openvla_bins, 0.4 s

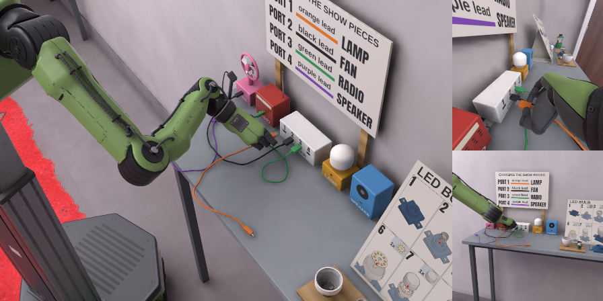R 116 -29 1481, 56 36 75, 53 54 -65, 5, tips 18 32 107, 19 59 109, 7 45 63, -10 43 56. Base. Camera 1127, -8 -67 -74

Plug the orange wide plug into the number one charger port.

136 128 139 130 123 129 0 128 128 128 128 128 128 128 128 128 128 128 128 128 128 128
